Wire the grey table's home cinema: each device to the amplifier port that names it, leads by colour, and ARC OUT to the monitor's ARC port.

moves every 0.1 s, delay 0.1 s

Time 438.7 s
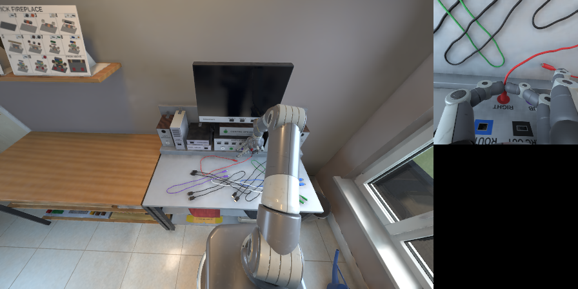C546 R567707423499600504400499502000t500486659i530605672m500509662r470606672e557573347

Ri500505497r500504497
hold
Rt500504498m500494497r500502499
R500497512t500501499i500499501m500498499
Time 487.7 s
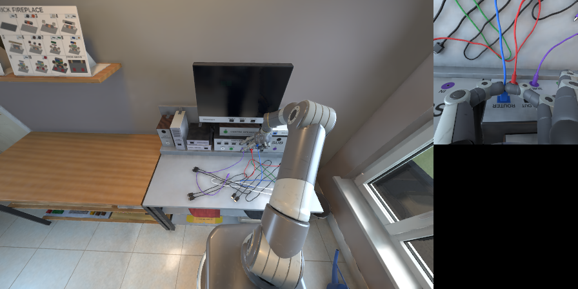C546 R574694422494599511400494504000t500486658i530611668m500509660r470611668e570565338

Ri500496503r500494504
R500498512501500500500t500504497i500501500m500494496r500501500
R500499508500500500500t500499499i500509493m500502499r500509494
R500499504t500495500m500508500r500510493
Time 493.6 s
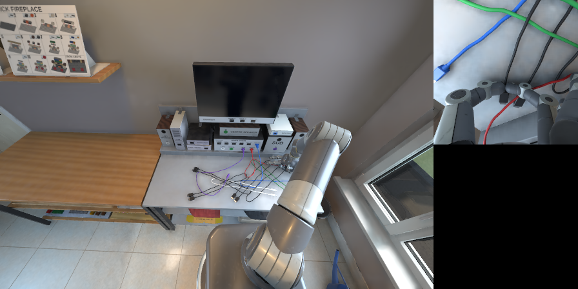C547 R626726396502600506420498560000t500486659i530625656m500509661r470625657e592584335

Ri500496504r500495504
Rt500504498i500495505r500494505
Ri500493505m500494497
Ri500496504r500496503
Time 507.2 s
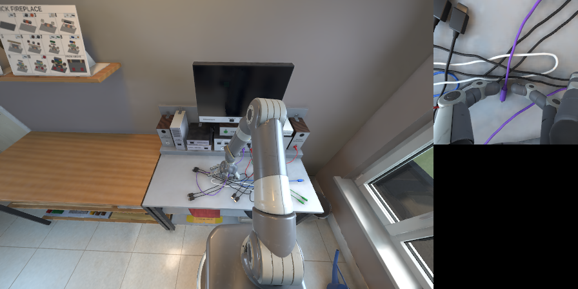C547 R518724379495600495406497533020t500477658i530625657m500520660r470625657e538566344

Rm500495500
Rt500504500m500495500
Rm500495500
Rt500503500m500495500
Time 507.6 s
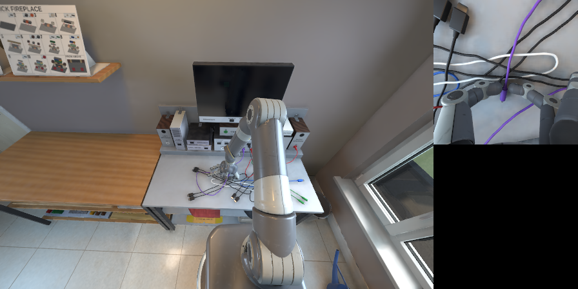C547 R518724379495600495406497533009t500482658i530625657m500514660r470625657e538566344

Rt500504500m500495500
Rt500504500m500495500
Rt500499500m500499500
Rt500505497i500498502m500491495r500497503
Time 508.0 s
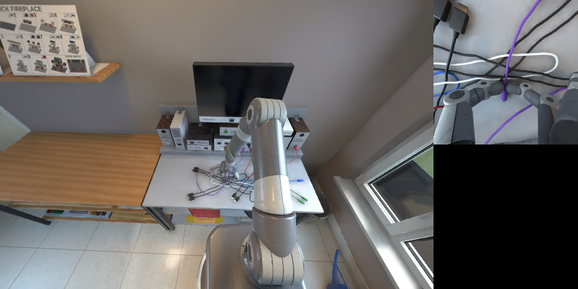C547 R518724379495600495406497533003t500484659i530625657m500510661r470625657e538566344

Rt500510494i500494505m500484490r500493506
Rt500514492i500493506m500479486r500493506
Rt500514491i500492506r500492506
Rt500513492i500492506m500481487r500492506
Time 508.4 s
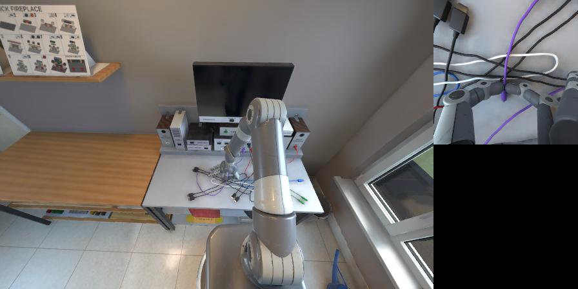C547 R518724379495600495406497533000t500486658i530619662m500507660r470619662e538566344

Ri500492506r500492506
Ri500492505r500492505
Ri500492505r500492505
Rt500513492i500492505m500480487r500492505
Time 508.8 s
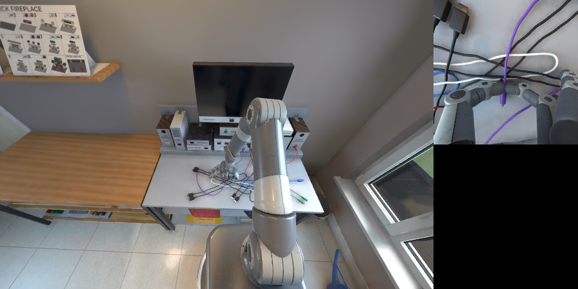C547 R518724379495600495406497533000t500486658i530610668m500507660r470609669e538566344

Ri500492505r500492505
R500497500i500492505r500492504
R500492500
R501484499500501500500
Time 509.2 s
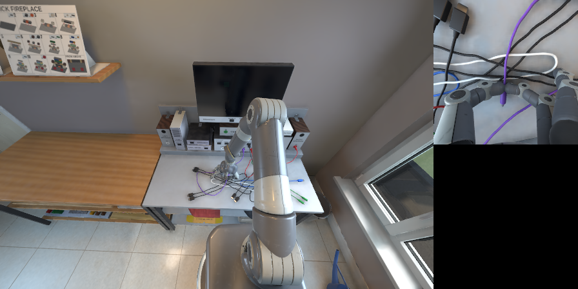C547 R518723379494600495406496533000t500486658i530600675m500507660r470599674e538564343

R504476499501502499500r500496502
R510467498502505498500e496472479
R519461495504510496500
R527458494505512495500
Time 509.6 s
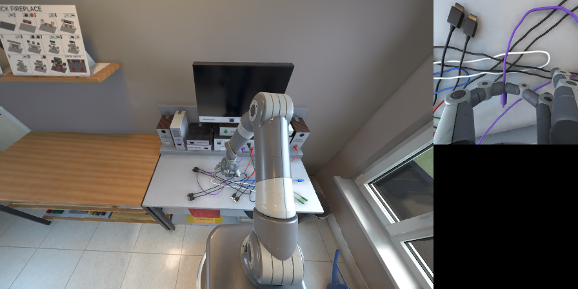C547 R522711379496600498408498538000t500486658i530599675m500507660r470596676e537552334

R532460495505512496500
R539468497504509496500
R546479500503505497500
R550487502
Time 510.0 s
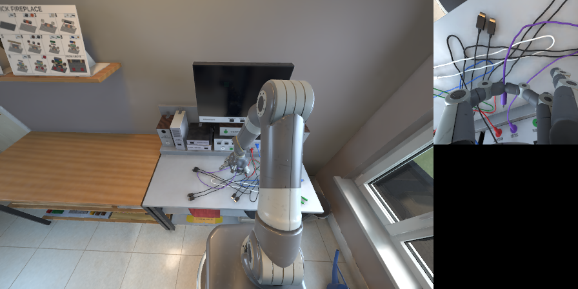C547 R537695377503600505415499552000t500486658i530599675m500507660r470595676e541541322

R553493503500499499500
R554495504499497500500
R552496503499497500500
R552497504500497499500
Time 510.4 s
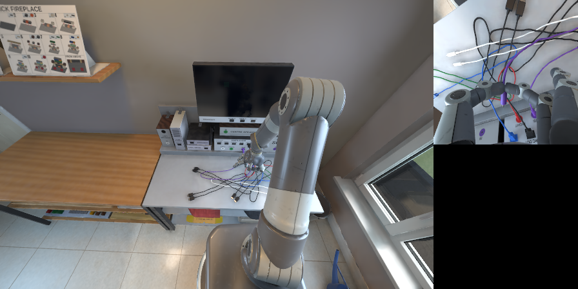C547 R564692378503600506413500550000t500486658i530599675m500507660r470595676e555541319

R553498505500496499500
R553499508500494500500
R552502510500491500500
R552504511501489499500
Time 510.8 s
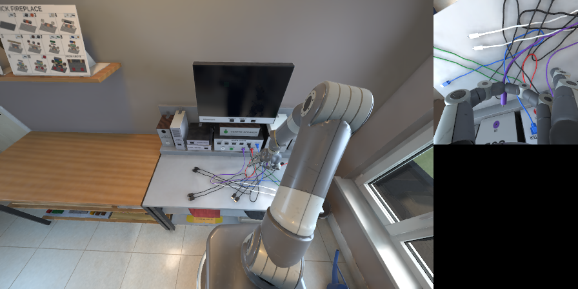C547 R584691380503600506410500543000t500486658i530599675m500507660r470595676e569545318

R551505512501488499500
R550504512500487500500
R548501512500486500500
R532504517501487499500
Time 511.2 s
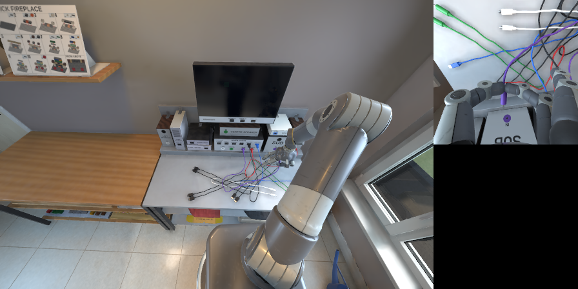C547 R607693385501600506403500525000t500486658i530599675m500507660r470595676e583553318

R506513527503487499500
R490520536503489499500
R492522541502492499500
R497520537501496500500
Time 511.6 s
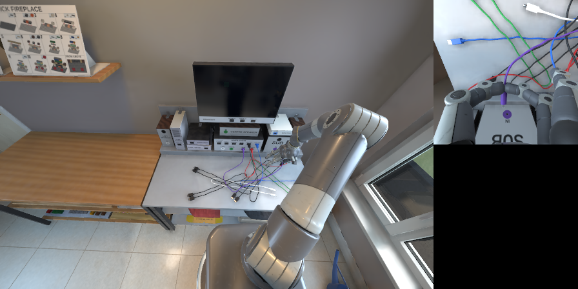C547 R610701401501600509400500506000t500486658i530599675m500507660r470595676e587564326

R500514529501498500500
R500508521
R500505515
R500503509
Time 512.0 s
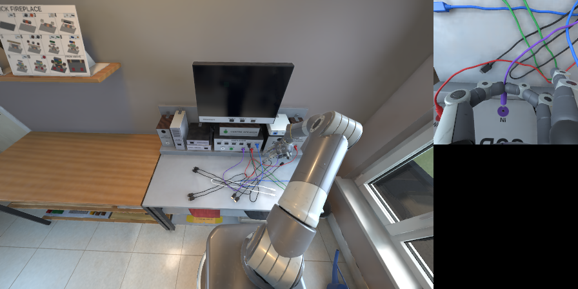C547 R610705410500600509400500504000t500486658i530599675m500507660r470595676e588573332

R500501503
hold
R500499500
hold
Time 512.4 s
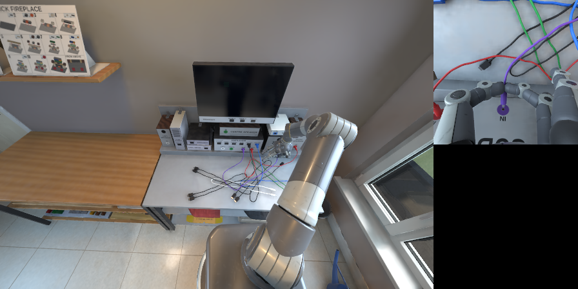C547 R610706412500600510400500504000t500486658i530599675m500507660r470595676e587574332

hold
hold
R500502506499500500500
R501504511
R500505510
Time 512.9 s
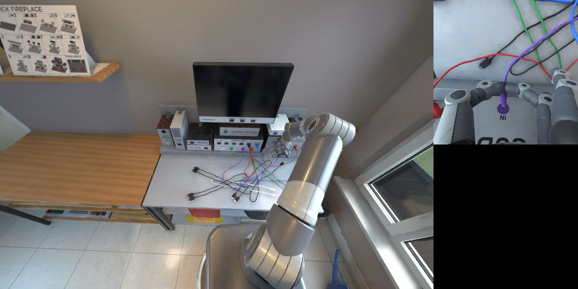C547 R611706414500600509400500504000t500486658i530599675m500507660r470595676e587576334

R500503507
R500502505
R500503504
R500502505
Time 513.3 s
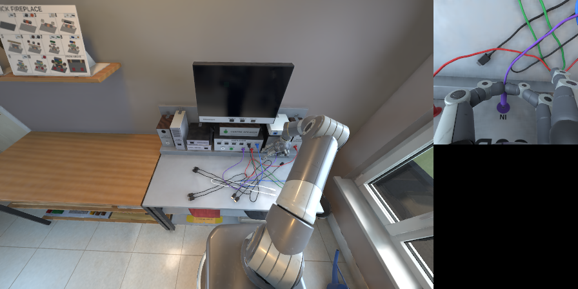C547 R611708417500600509400500504000t500486658i530599675m500507660r470595676e587579336

R500499505
R500499504
hold
hold
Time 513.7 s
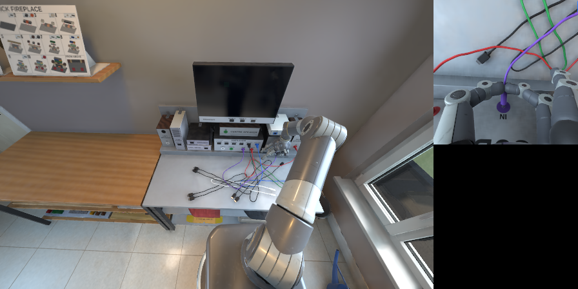C547 R611708418500600509400500504000t500486658i530599675m500507660r470595676e587580337

hold
Rt500511494m500483490r500499500
R500498502t500509495m500486492
R500495502t500507496m500488493
R500492502t500507497m500490494
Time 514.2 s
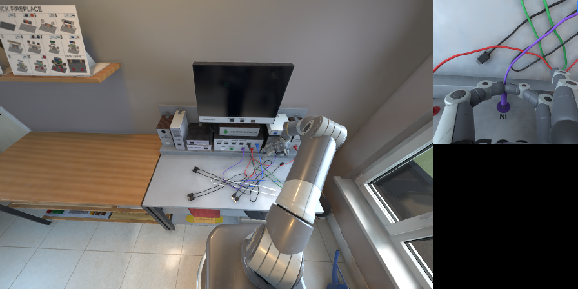C547 R611708418500600509400500504000t500486658i530599675m500507661r470594676e587579336

R500491503t500506497m500491495
R500490504t500505497
R499490505m500492495
R499491507
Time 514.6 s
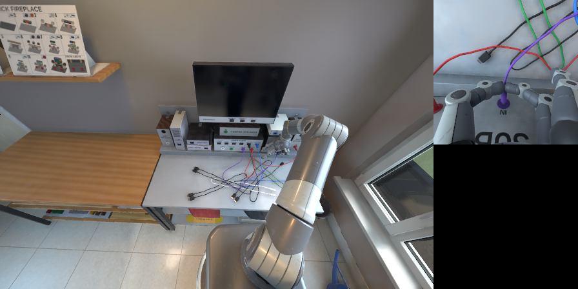C547 R611705418500600508400500504000t500486659i530599675m500508661r470594676e586578336

R499494510m500492495
R499496513t500505497r500501500
R498497516i500501499r500502499
R498497516r500502499
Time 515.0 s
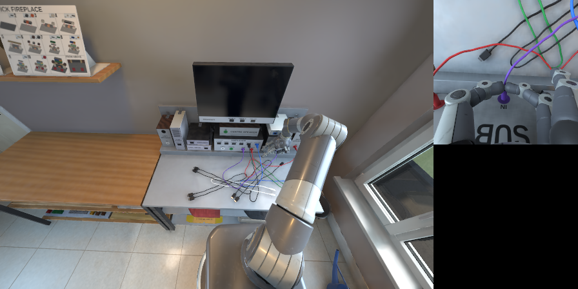C546 R610704420500600508400500504000t500486659i530599675m500508662r470595676e586579337

R498495516m500493496r500502499
Ri500499500
Ri500499500r500503499
R497494516
R497494515i500501499r500503498
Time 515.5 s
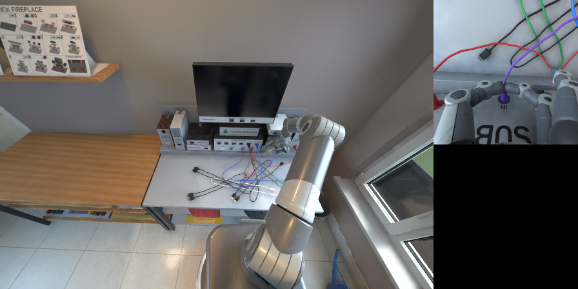C546 R611704420500600508400500504000t500486659i530598675m500508662r470596676e586580338

R499496511t500503498i500508496m500497497r500506497
R499497507501500500500t500498499i500516490m500504498r500519489
R500498504500500500500t500495499i500521487m500508499r500520488
R499499502i500519487m500508499
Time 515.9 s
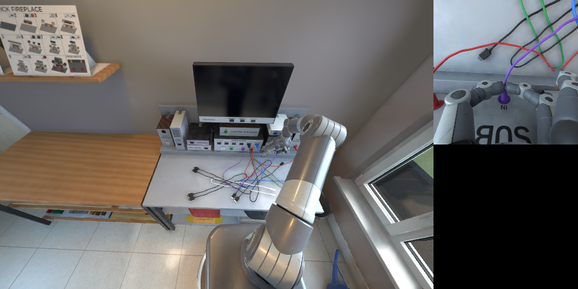C547 R611704419500600508400500504003t500485658i530612667m500512660r470599674e586579337

R497499501t500495500i500512491m500507500r500520487
R497497500i500506495m500503500r500517488
R500490496t500499500r500515488
R501483490499502501500t500497500m500503500r500515487
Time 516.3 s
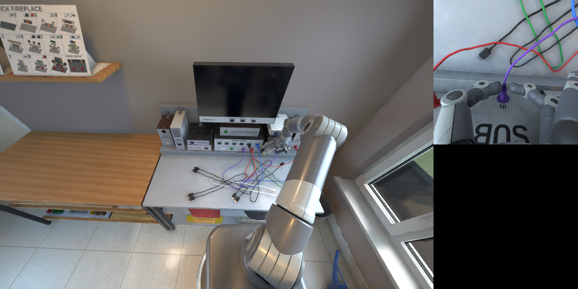C547 R611703419500600508400500504014t500481658i530624658m500517660r470621660e586577335

R501478478499508501500t500497500r500508493
R501476468500515500500t500497500r500499500
R502480461500523500500r500500499
R504487458500529501500r500497503
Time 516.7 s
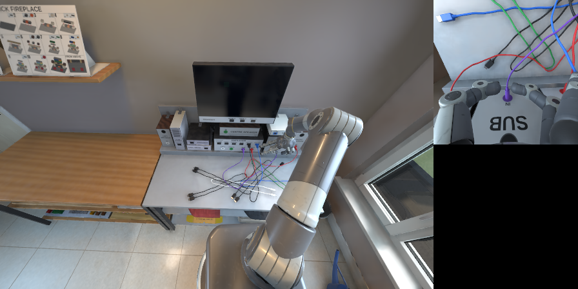C547 R611693406502600508403500526019t500478658i530625657m500520660r470626655e584563328

R507494458499532501500
R509497459499533501500
R509500461500533501500
R509501462500532501500e488486493
